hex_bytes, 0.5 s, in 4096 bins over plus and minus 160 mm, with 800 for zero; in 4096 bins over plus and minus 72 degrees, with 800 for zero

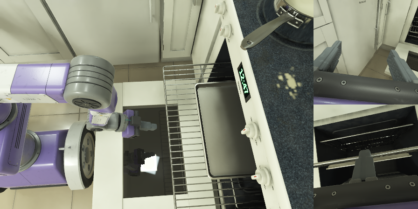R -25 827 267, 82 56 6, -7 0 100, 0. L -699 603 571, 81 17 56, 53 19 -83, 94. Camera 1363, -1 92 40, 100 1 0

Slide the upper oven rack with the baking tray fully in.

7628189158047EC7F8FFF800801800800800800000
